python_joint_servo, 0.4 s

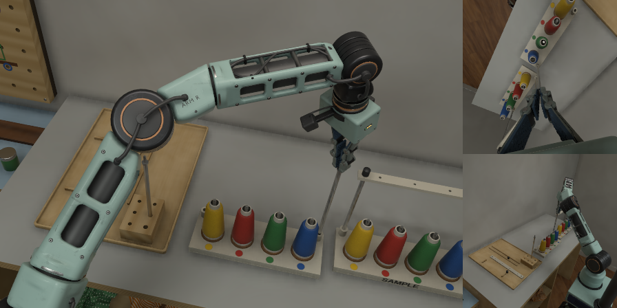R joints 13 52 -71 56 54 86 -24, 518 -437 312, 15 -13 -98, 66 75 0, 5. Torso joints 386. Base. Camera -209 -309 1028, 69 10 -72, 20 -98 6
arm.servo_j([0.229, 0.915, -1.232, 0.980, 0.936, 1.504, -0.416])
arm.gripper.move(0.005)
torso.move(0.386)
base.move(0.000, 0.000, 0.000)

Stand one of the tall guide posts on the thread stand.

arm.servo_j([0.224, 0.922, -1.224, 1.001, 0.937, 1.482, -0.423])
arm.gripper.move(0.000)
